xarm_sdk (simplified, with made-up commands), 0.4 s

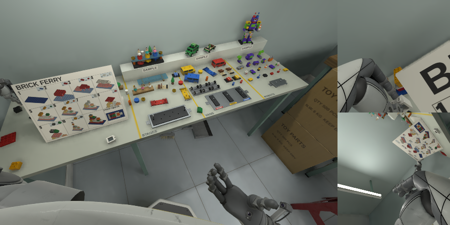R 227 -130 334, 13 29 95, 43 84 -31, 104, tips 9 -10 133, 25 112 135, 7 113 135, -11 113 131. L 472 842 155, -1 -1 -100, -80 -60 2, 2, tips 16 -36 133, 18 -61 135, 7 -48 68, -11 -47 60. Base. Camera 124 19 698, 60 11 -80, 19 -98 0
right.set_servo_cartesian([227.3, -130.0, 334.1, -18.2, -1.1, -26.9])
right.set_gripper_position(850)
right.move_thumb(8.8, -10.0, 133.1)
right.move_index(24.9, 112.3, 134.9)
right.move_middle(6.5, 112.7, 135.3)
right.move_ring(-11.4, 113.1, 131.3)
left.set_servo_cartesian([472.5, 841.7, 155.1, 179.1, 0.0, -52.9])
left.set_gripper_position(20)
left.move_thumb(16.2, -35.9, 133.5)
left.move_index(17.6, -60.7, 135.1)
left.move_middle(7.1, -48.3, 68.2)
left.move_ring(-11.1, -47.1, 60.1)
base.move(0.0, 0.0, 0.0)

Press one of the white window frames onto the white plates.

right.set_servo_cartesian([229.3, -132.5, 333.5, -18.1, -0.9, -26.9])
right.move_thumb(8.8, -9.9, 133.1)
right.move_index(24.9, 112.2, 134.9)
right.move_middle(6.5, 112.7, 135.4)
right.move_ring(-11.4, 113.0, 131.4)
left.set_servo_cartesian([474.1, 841.0, 156.0, 178.8, 0.2, -52.9])
left.set_gripper_position(0)
left.move_thumb(19.8, -70.7, 117.3)
left.move_index(24.4, -26.4, 115.9)
left.move_middle(7.1, -48.3, 68.0)
left.move_ring(-11.1, -47.2, 60.2)
base.move(44.3, 58.5, -8.4)
